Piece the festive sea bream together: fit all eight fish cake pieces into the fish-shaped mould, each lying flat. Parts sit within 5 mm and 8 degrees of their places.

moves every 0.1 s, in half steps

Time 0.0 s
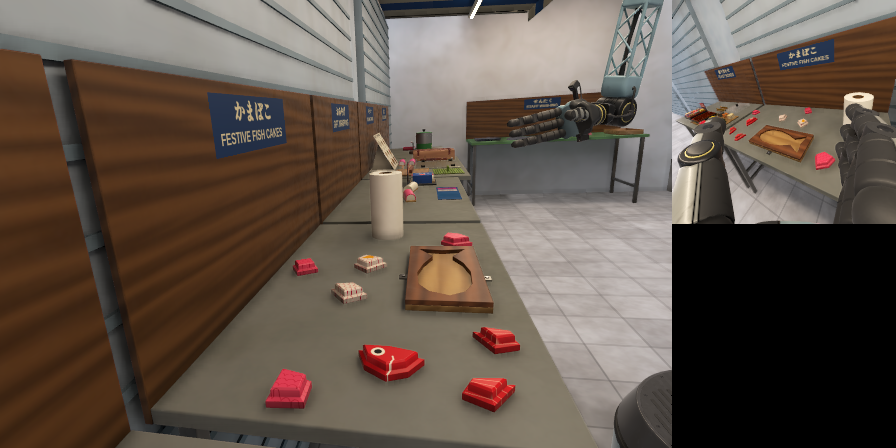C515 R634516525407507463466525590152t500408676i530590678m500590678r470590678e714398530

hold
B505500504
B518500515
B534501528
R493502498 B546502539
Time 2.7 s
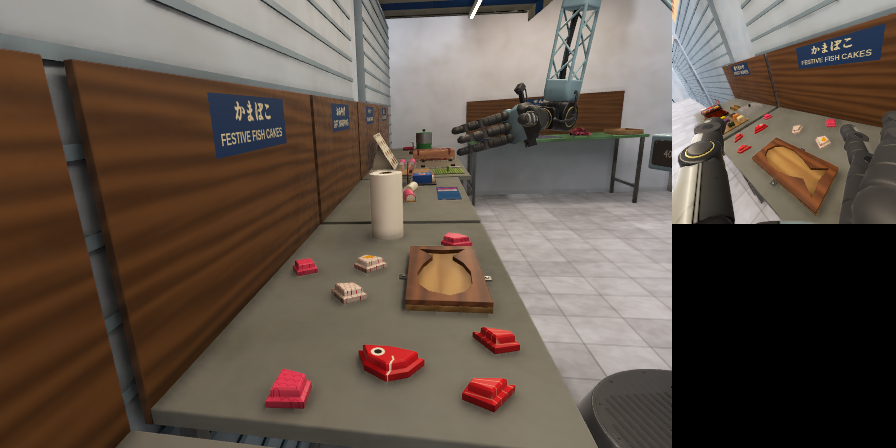C515 R594516506415507447450525583152t500407676i530624657m500590678r470624657e671399525

R481492483503494493500t500506500m500494500
R467484466504490489500t500509500m500491500
R453480452508486485500t500510500m500490500
R438478436511482480500t500510499m500490499
R432480423513480476500t500508499m500490499
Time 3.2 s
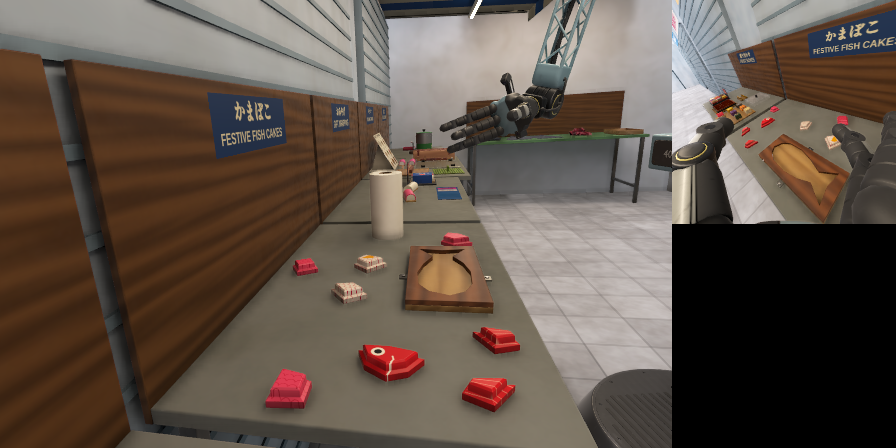C515 R584512495423519439444527579134t500420676i530624657m500577678r470624657e670391511

R431486415515480476500t500507500m500490500
R435490413517480477500t500506500m500490500
R436498410519480479500t500507500m500489500
R438504410519482481500t500507500m500489500
R442510407520484483500t500508499m500489500
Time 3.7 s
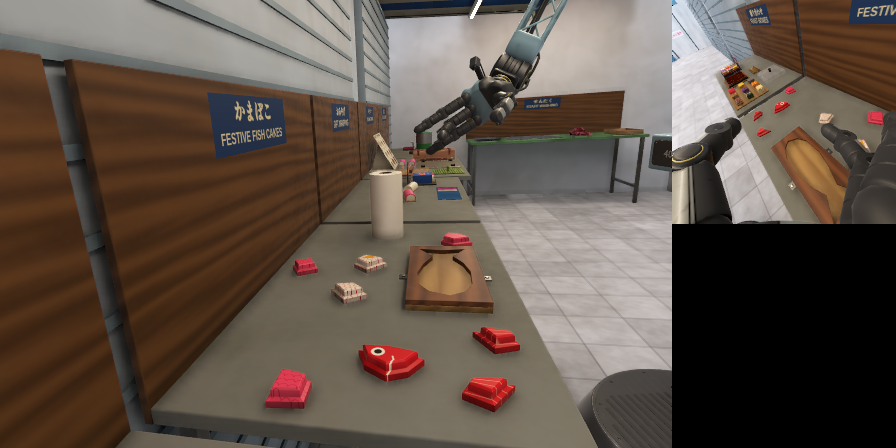C515 R566511471442543431436528571107t500430676i530624657m500561678r470624657e665386494

R446514407520486485500t500508499m500489500
R450520404520488487500t500509500m500489500
R454528404520488487500t500509500m500489500
R457532403519490489500t500509500m500488500
R460536405519492491500t500509500m500488500
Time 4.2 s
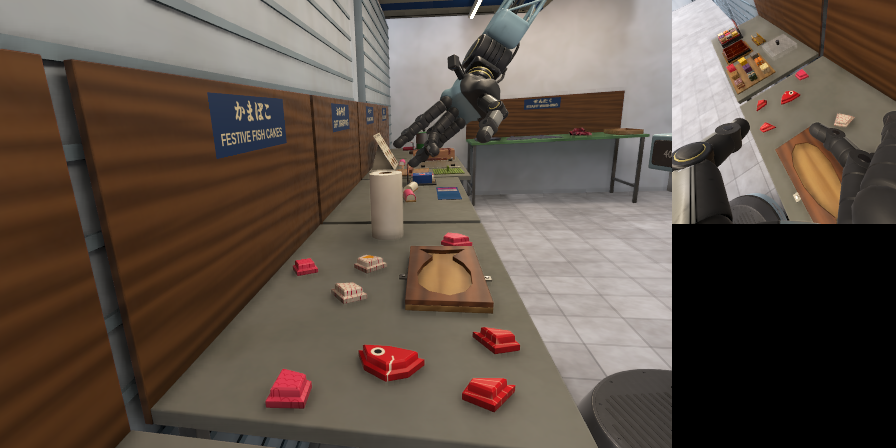C515 R553518446457561434431525568079t500442676i530624657m500544678r470624657e656387483

R464540406519492491500t500509500m500490500
R466544406519492493500t500510500m500495500
R472548405519494495500t500511500m500496500
R476550406518494495500t500511500m500498500
R478552408518496495500t500512500
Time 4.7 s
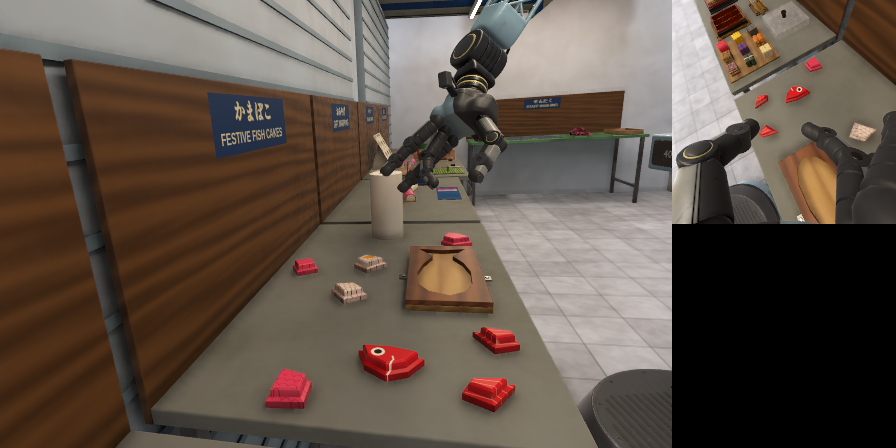C515 R545531421466574442427518566055t500456676i530624657m500534678r470624657e643392473

R480558408516498498500t500502500i500499501m500495499r500499501
R484560407516498498500t500501500i500501500m500499500r500501500
R489562411516498498500t500502500m500501500
R491564412514498500500i500499500m500499500r500499500
R495566414514500500500t500507499i500497503m500492498r500497503
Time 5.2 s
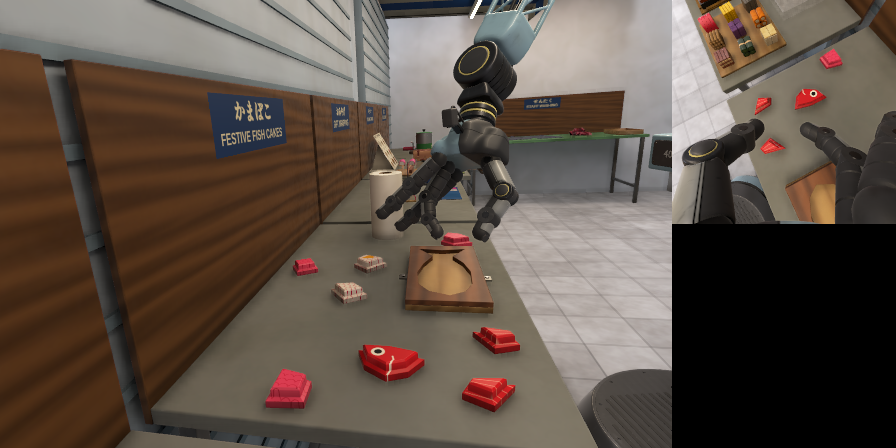C515 R541547396470582452426511566048t500461676i530623658m500532678r470623658e629401457

R500570417514500500500t500502500i500501499m500501500r500501499
R502570417514500500500t500502500i500505496r500505496
R503568425512502500500i500504496r500504496
R504564433510502501500i500502498r500502498
R506556443508502501500
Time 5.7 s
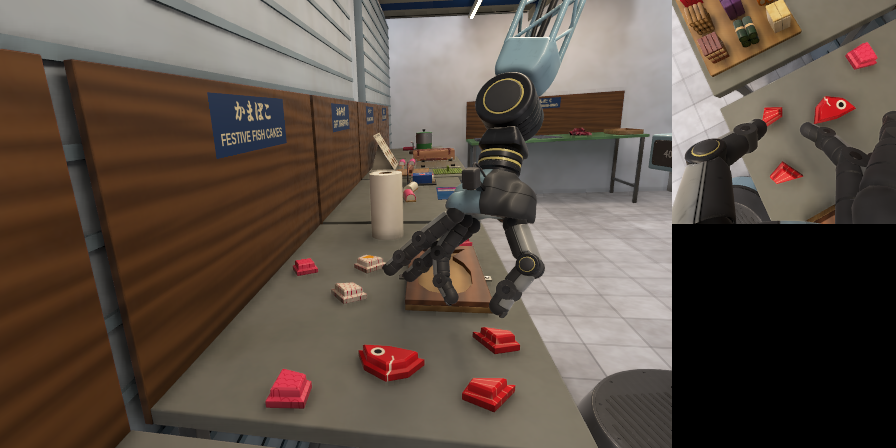C515 R541566376470588462426504567045t500465676i530624657m500533678r470624657e620411435

R507548452508500501500
R507538465506500501500
R506528471504500501500
R502520484502502502500
R502512488
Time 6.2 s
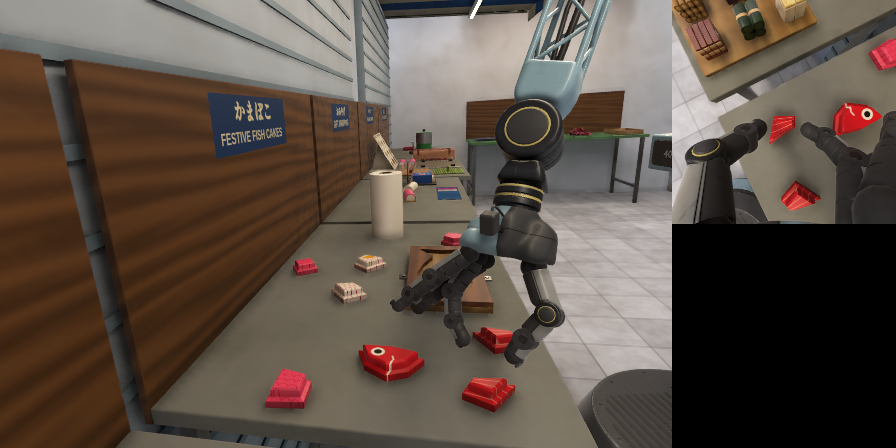C515 R542576366469589467427500568045t500465676i530625657m500533678r470625657e618418423

hold
R500502500
hold
hold
R500508500502500500500
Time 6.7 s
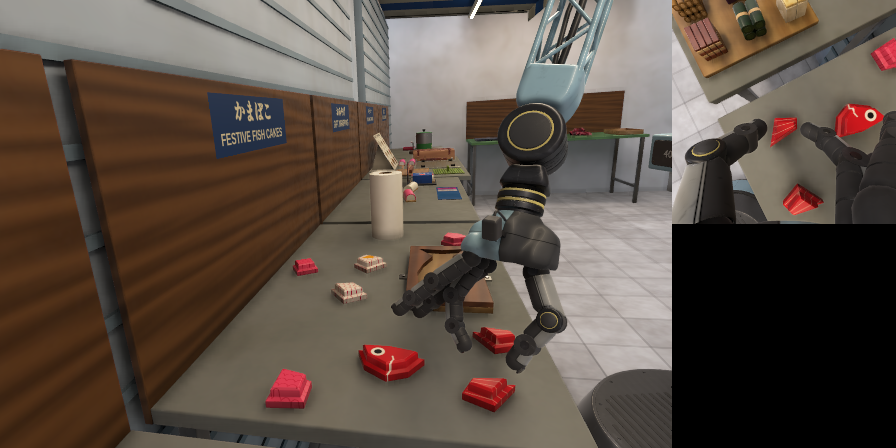C515 R542576366469589467427500568045t500465676i530625657m500533678r470625657e617419423

R498520502
R496536503
R493544507
R496544503
R498538500500502500500
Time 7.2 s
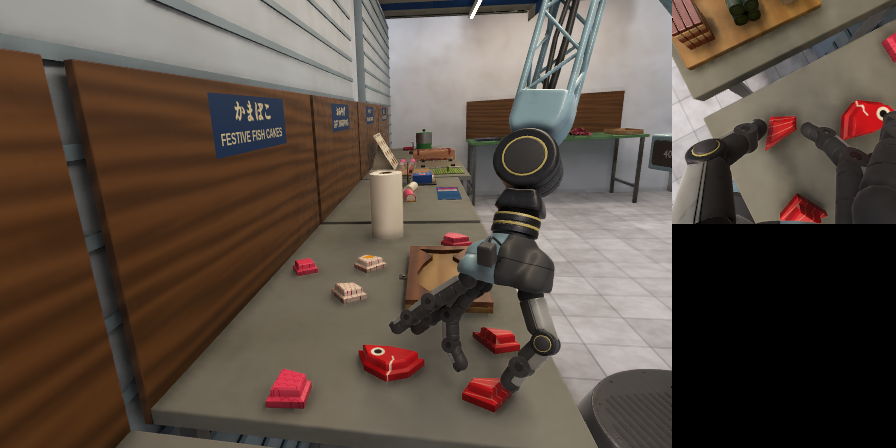C515 R541586366469590468427500568045t500465676i530625657m500533678r470625657e611426426

R500526502
R500512500
hold
hold
hold
Rt500507500i500502498m500497501r500502498
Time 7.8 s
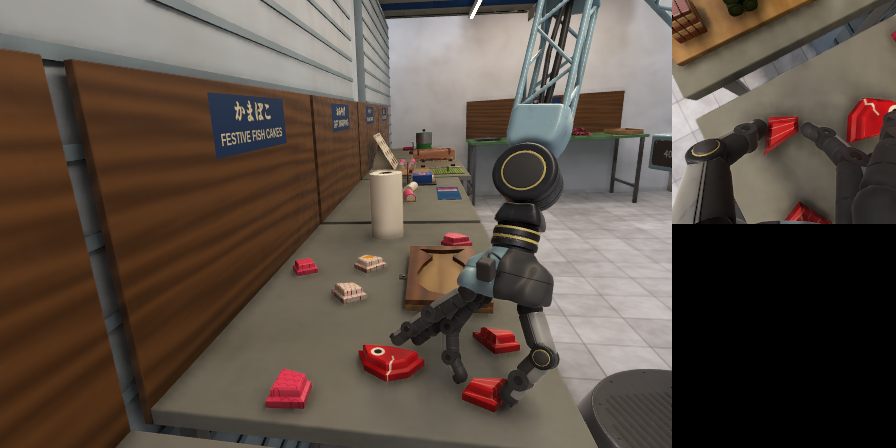C515 R541589366469590468427500569045t500465676i530625657m500533678r470625657e608429428

hold
Rt500507500m500496501
Rm500495500
Rm500495500
Rm500494499
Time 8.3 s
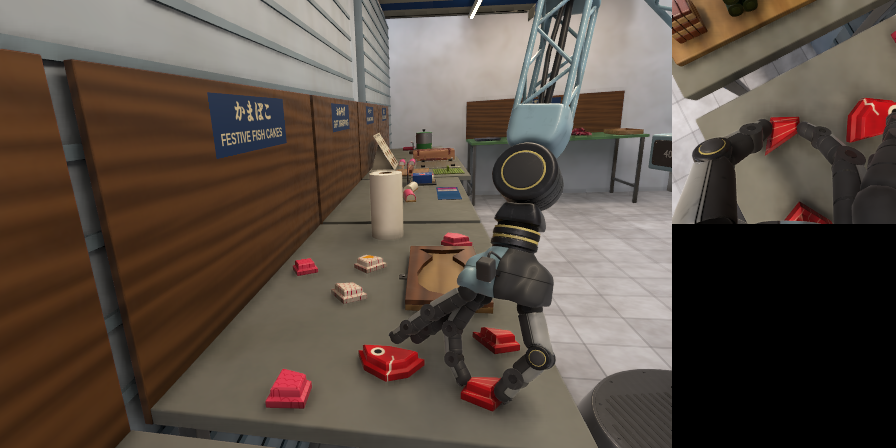C515 R541589366469590468427500569032t500472676i530626655m500527679r470626655e608429428

Rt500502500m500494499
Rt500503500m500494499
Rt500505500m500493499
Rt500506499m500493498
Rt500506499m500492498
Rt500507498
hold
R500490500
R500478502
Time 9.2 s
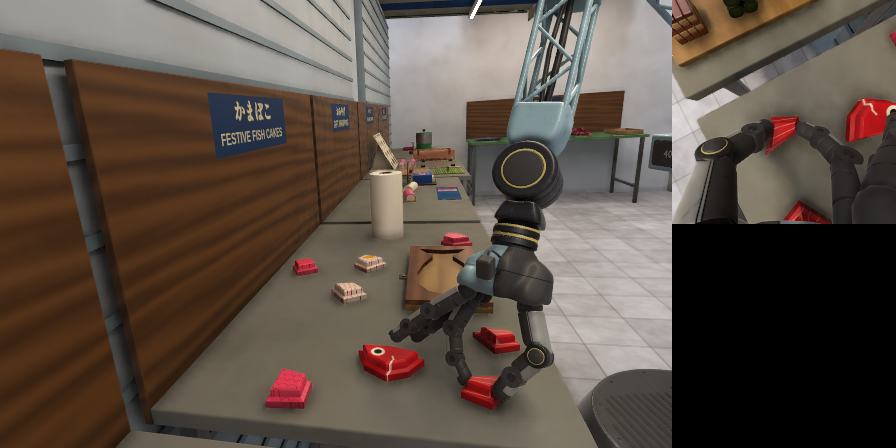C515 R541588366469590468427500569029t500474676i530626655m500526679r470626655e609428427

R501456506500498500500
R502442512
R503444520500494500500
R503462524500492500500
R501484518
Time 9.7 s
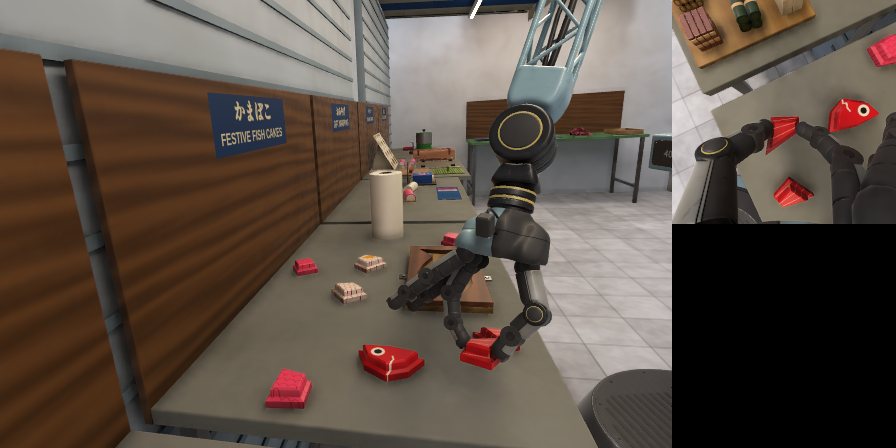C515 R542576371470589467424499566029t500474676i530626655m500526679r470626655e616418427

hold
hold
hold
R502490514500496500500
R502482530500488500500e507486517
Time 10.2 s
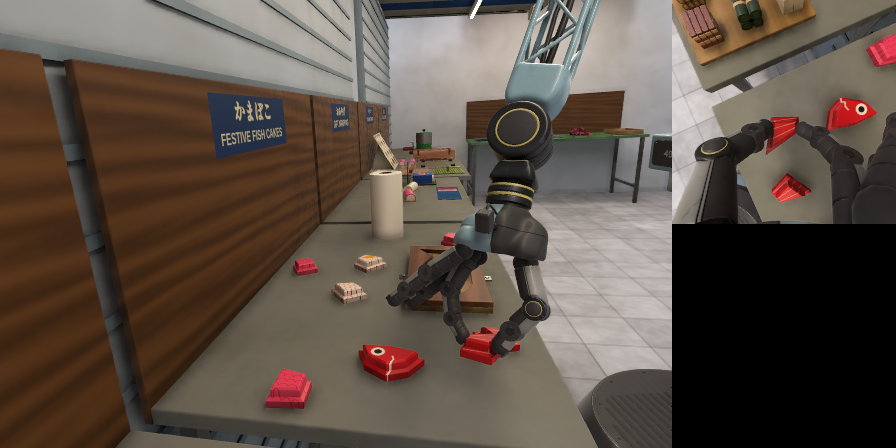C515 R542575372471590466423500564029t500474676i530626655m500526679r470626655e617417428

R505476560500474500500e504480544
R507476586500460498500e497482573
R509484606500450498500e489490589
R509492614498446498500e486498587
R511496614498444498500e486506581
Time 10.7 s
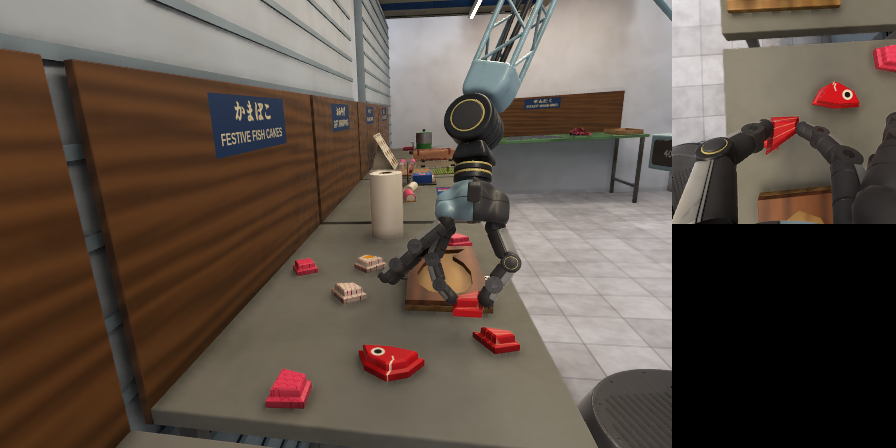C515 R544571397487589457404499528029t500474676i530626655m500526679r470626655e616414446

R509498614500444498500
R509500614500444498500
R509502614500444500500
R511502614500446500500
R511500614500446498500
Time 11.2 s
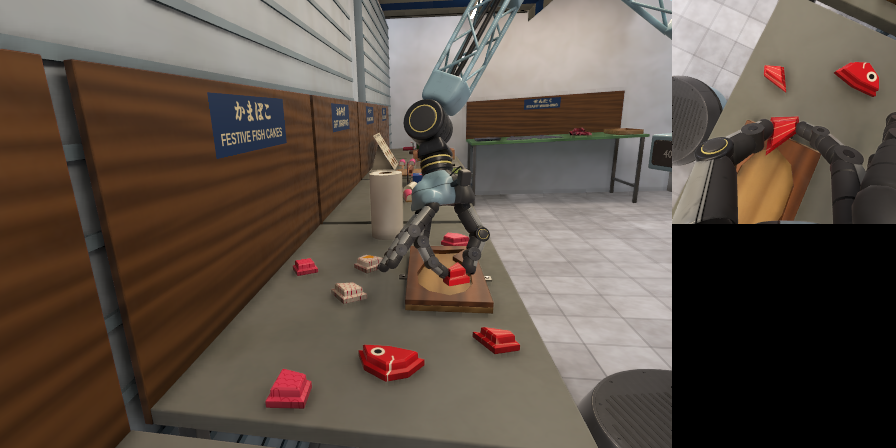C515 R548571427509589456403499478029t500474676i530626655m500526679r470626655e612417464

R508500612500444498500
R508502612502444498500
R508500610502446500500e487524532
R510500610502446500500e486524530
R510502612500444500500e486524530
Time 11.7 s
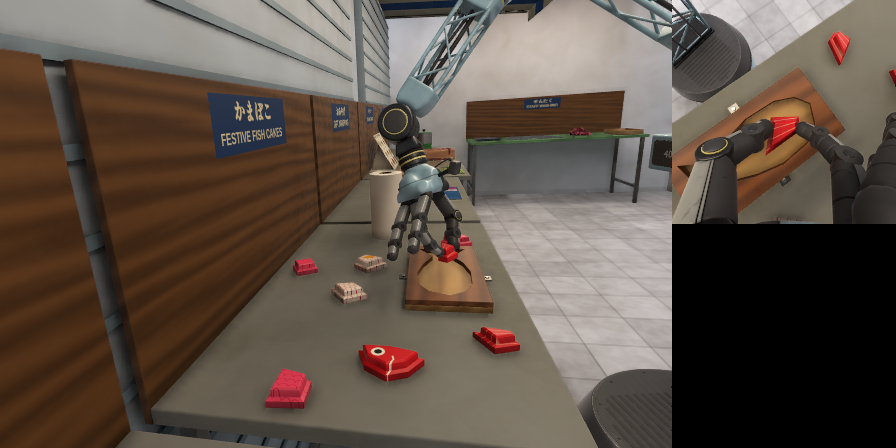C515 R551571457529590466426499433029t500474676i530626655m500526679r470626655e609423475

R510502610500444498500e488524530
R510502608502446500500
R509504604502448500500
R508504596502456500500
R509508586502464500500
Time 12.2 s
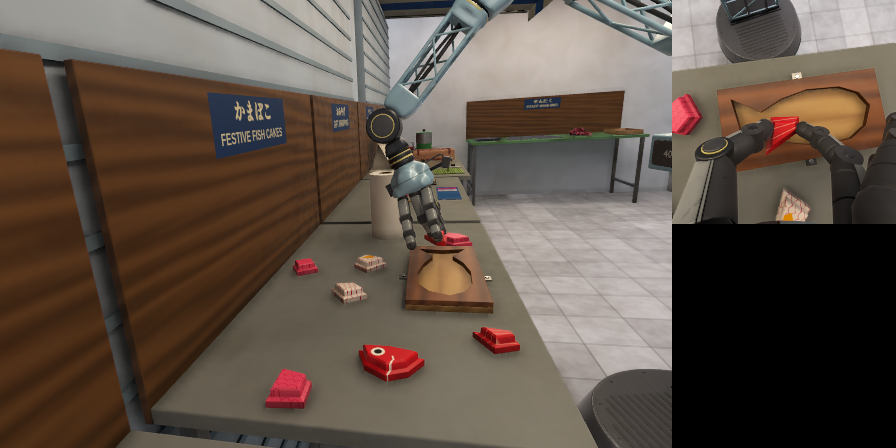C515 R553571482540590481460498408029t500474676i530626655m500526679r470626655e607428484

R508512572502476500500
R507516560502486500500
R505518546
R503518534
R503516520
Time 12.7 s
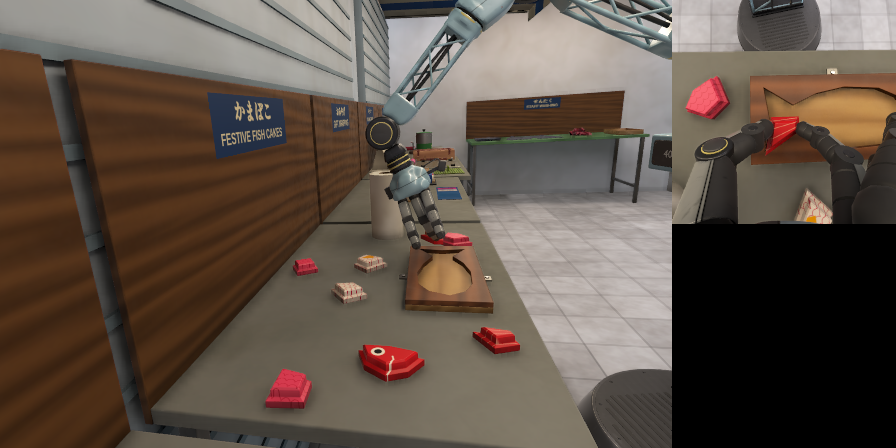C515 R555576498542590487472499404029t500474676i530626655m500526679r470626655e606432490

R501512508
R500506500
hold
hold
hold
R500506500501500504500
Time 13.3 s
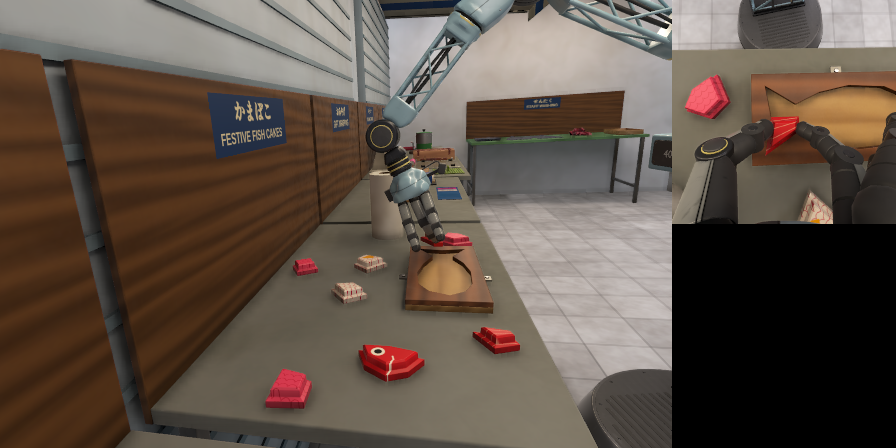C515 R555577498542590487472499404029t500474676i530626655m500526679r470626655e606433490

R500514500501502508500
R502520500
R500522500
R500524500
R500522500
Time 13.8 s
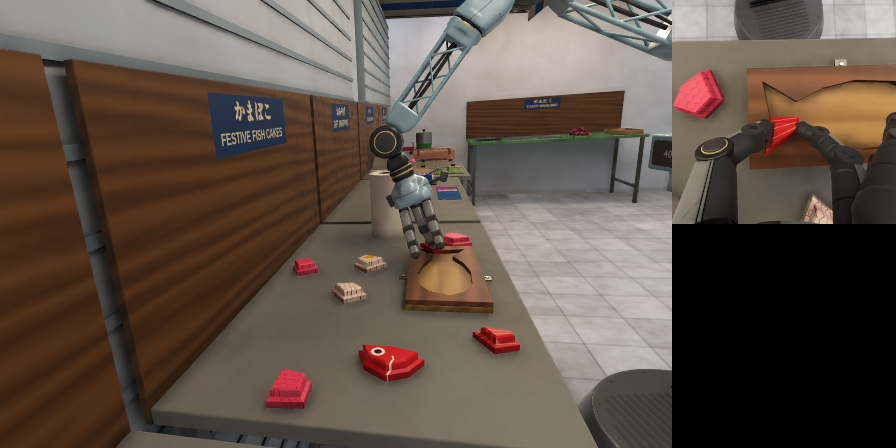C515 R555583498539591487471499404029t500474676i530626655m500526679r470626655e605435491

R500518500
R500512500
hold
R500500500
Rt500499499m500494498
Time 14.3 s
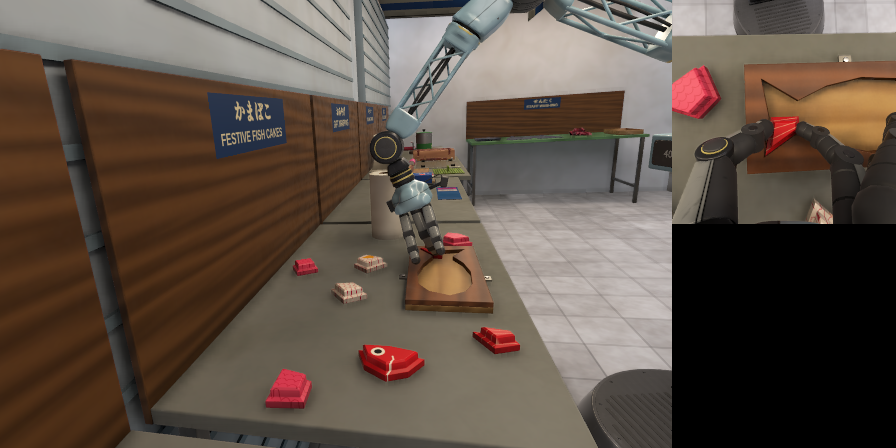C515 R555585498539591487471499404029t500474676i530626655m500526679r470626655e604437491

Rt500498499m500492498
Rt500494499m500503499
Rt500494499
Rt500494499
Rt500496500m500505500
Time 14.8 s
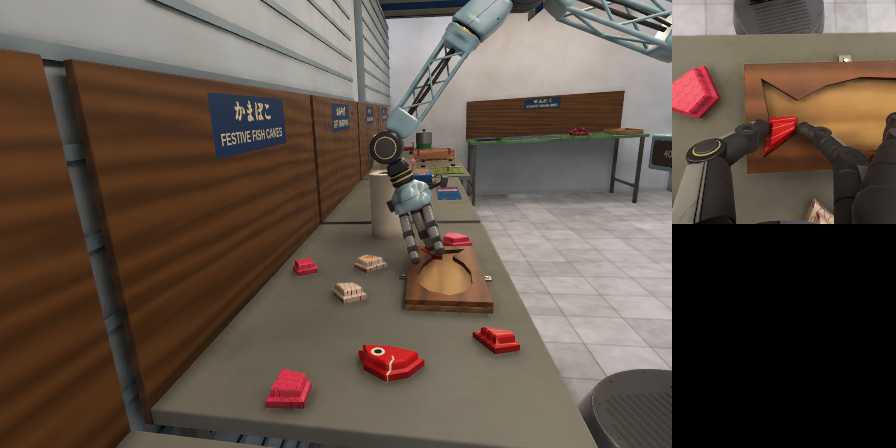C515 R555585498539591487471499404039t500466675i530626655m500528678r470626655e604437491

Rt500499500m500505500
Rt500501501
hold
hold
Rt500501500
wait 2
R500488500t500498500i500498502m500501500r500498502
